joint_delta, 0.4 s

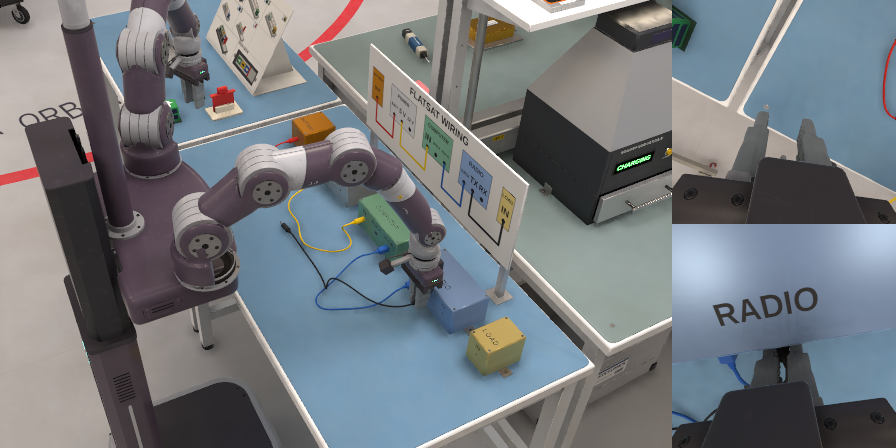R joints 13 50 22 75 0 33 -15, 508 -289 47, 0 0 -100, 3 -100 0, 12. L joints 58 19 25 100 0 36 -36, 259 509 182, 0 0 -100, 39 -92 0, 32. Torso joints 789. Base. Camera -204 -1270 1349, 34 66 -67, 90 -44 1

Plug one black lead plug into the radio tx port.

R497521486471501516502488 L498502500498499501503500 B500500500
